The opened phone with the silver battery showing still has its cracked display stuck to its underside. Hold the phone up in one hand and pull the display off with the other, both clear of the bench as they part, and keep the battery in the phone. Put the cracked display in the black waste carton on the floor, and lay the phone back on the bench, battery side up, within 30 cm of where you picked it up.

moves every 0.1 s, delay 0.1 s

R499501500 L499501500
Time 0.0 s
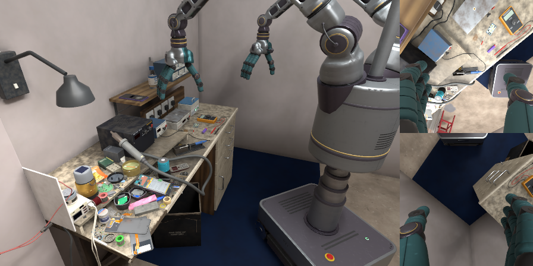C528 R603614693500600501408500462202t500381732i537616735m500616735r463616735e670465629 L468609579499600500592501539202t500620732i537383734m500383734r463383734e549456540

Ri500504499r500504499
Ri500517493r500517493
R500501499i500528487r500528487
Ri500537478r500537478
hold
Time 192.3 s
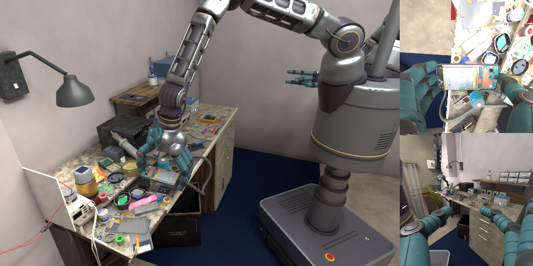C528 R670622652408500462462500592074t500447732i537661710m500550735r463664707e790525650 L455659453482598504404481522160t500599732i537412734m500411734r463414734e523493505

hold
hold
hold
L499502501
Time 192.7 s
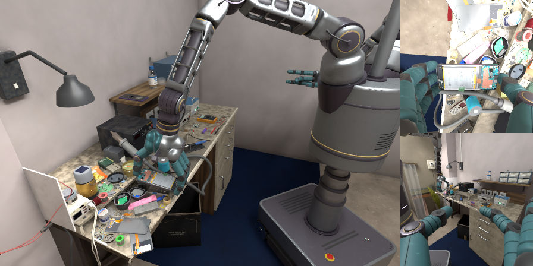C528 R670622652408500462462500592074t500447732i537661710m500550735r463664707e790525650 L452662452479598503404479521160t500599732i537412734m500411734r463414734e523495503

hold
hold
L499501500
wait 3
L500514502498499501500
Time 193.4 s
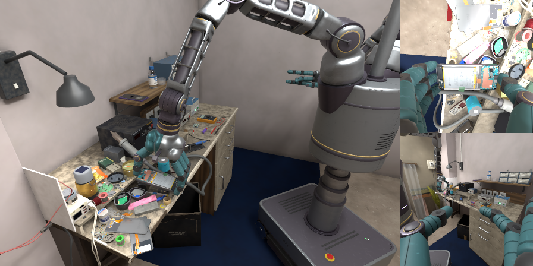C528 R670622652408500462462500592074t500447732i537661710m500550735r463664707e790525650 L452662452478598503405478521160t500599732i537412734m500411734r463414734e523495503

L502526505496499501500
L503534511
L502530515
L502524516
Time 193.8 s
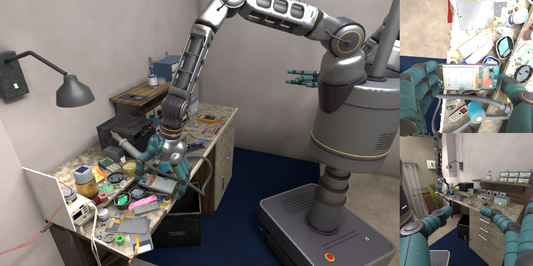C528 R670622652408500462462500592074t500447732i537661710m500550735r463664707e790525650 L453670453478597500405478521160t500599732i537412734m500411734r463414734e521499504

L503518516
L502513514
L501511508
L500511504
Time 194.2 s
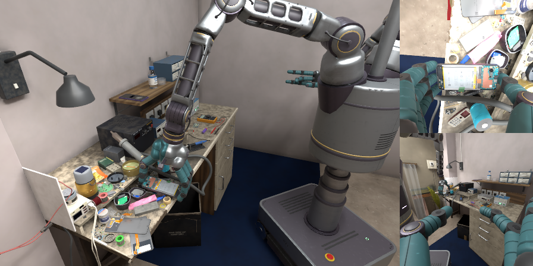C528 R670622652408500462462500592074t500447732i537661710m500550735r463664707e790525650 L455677459477597499405478521160t500599732i537412734m500411734r463414734e520503505

L499510501
hold
L500504500
hold
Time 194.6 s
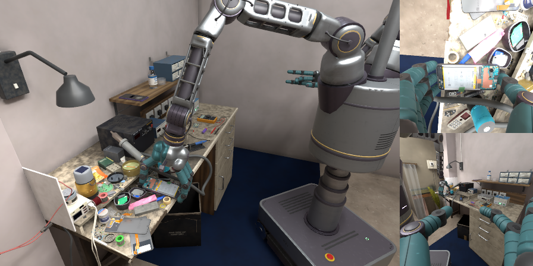C528 R670622652408500462462500592074t500447732i537661710m500550735r463664707e790525650 L455680460476597499405477520160t500599732i537412734m500411734r463414734e520504504

hold
Lt500477502i500513501m500511501r500512500
Lt500492501i500504500m500504500r500504500
L499503501t500501500i500499500m500499500r500499500
L499503501t500501500r500498500
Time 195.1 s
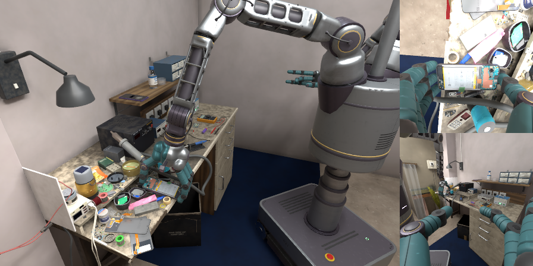C528 R670622652408500462462500592074t500447732i537661710m500550735r463664707e790525650 L455680460476597500405477520161t500600731i537412734m500410734r463413734e520504504

Lt500501500i500498500m500498500r500498500
Lt500502500i500498500m500498500r500498500
Lt500504500i500493500m500494500r500493500
Lt500506500i500490500m500491500r500488500
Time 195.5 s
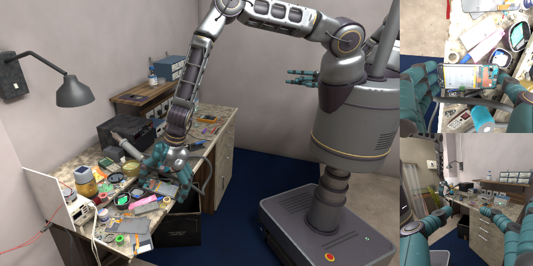C528 R670622652408500462462500592074t500447732i537661710m500550735r463664707e790525650 L455680460476597500405477520166t500602731i537409734m500408734r463411734e520504504

Lt500505501m500493500r500490500
Li500496500
Lt500500501
Lt500498501
L500502500t500497501
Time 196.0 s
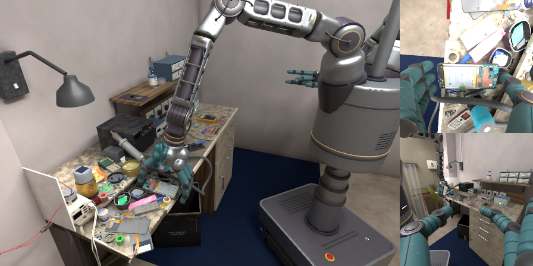C528 R670622652408500462462500592074t500447732i537661710m500550735r463664707e790525650 L455680460477597500405477520179t500608731i537400735m500401734r463400735e520504504

L501496500t500496501
L502489499
L502483498t500496500
L502480497
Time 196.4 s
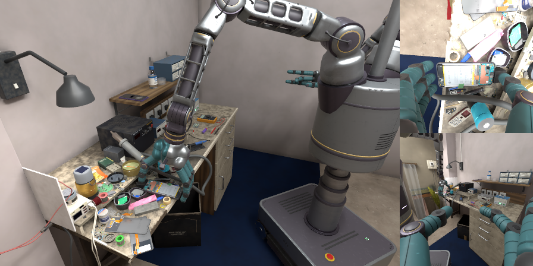C528 R670622652408500462462500592074t500447732i537661710m500550735r463664707e790525650 L456677460477597499405477520176t500605732i537400735m500401734r463400735e520502504

L502474494
L502466491
L502459488
L502456487
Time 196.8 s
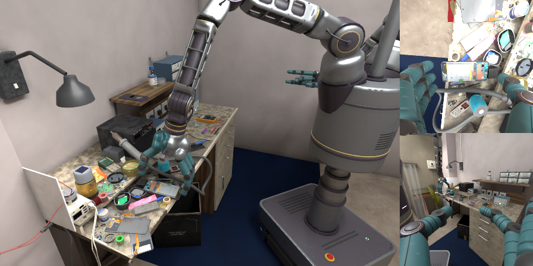C528 R670622652408500462462500592074t500447732i537661710m500550735r463664707e790525650 L457666458476597499405477520173t500602732i537400735m500401734r463400735e523493505

L501456487500500499500
L502458487
L501467490
L500477493
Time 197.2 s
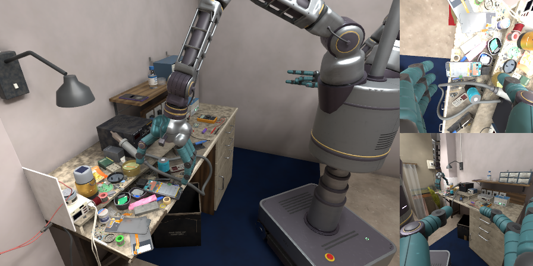C528 R670622652408499462462500592074t500447732i537661710m500550735r463664707e790525650 L458647452476597499405477520174t500602732i537400735m500401734r463400735e529480506

L499490497
hold
hold
hold
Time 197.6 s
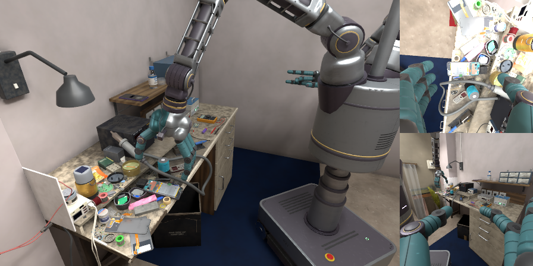C528 R670622652408500462462500592074t500447732i537661710m500550735r463664707e790525650 L458641450477597499405478520174t500602732i537400735m500400734r463400734e531476506

hold
hold
hold
hold
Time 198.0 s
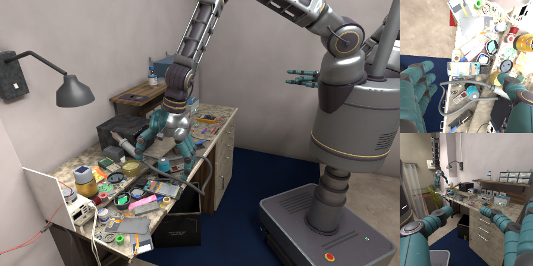C528 R670622652408500462462500592074t500447732i537661710m500550735r463664707e790525650 L458641450477597499405478520174t500602732i537400735m500400734r463400734e531476506

hold
hold
hold
hold
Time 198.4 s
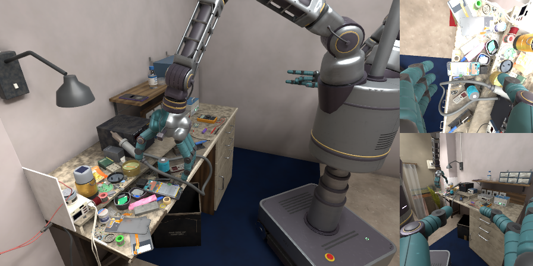C528 R670622652408500462462500592074t500447732i537661710m500550735r463664707e790525650 L458641450477597499405478520174t500602732i537400735m500400734r463400734e531476506

done
